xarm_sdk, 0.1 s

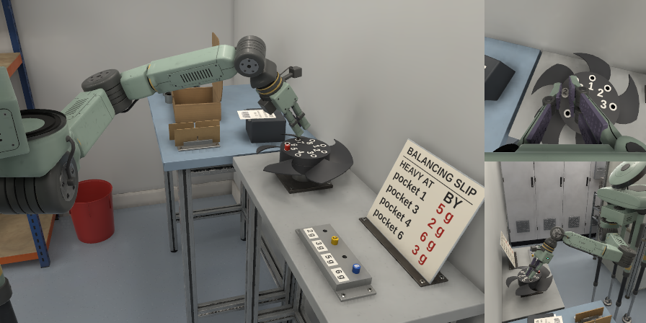R 852 80 137, 62 -1 -79, -1 -100 0, 12. Camera 212 -692 535, 46 76 -45, 86 -52 1
arm.set_servo_cartesian([852.4, 79.9, 136.9, 179.8, -38.0, -0.5])
arm.set_gripper_position(85)

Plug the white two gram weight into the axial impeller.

arm.set_servo_cartesian([852.5, 79.8, 127.1, 179.8, -37.9, -0.4])
arm.set_gripper_position(1)
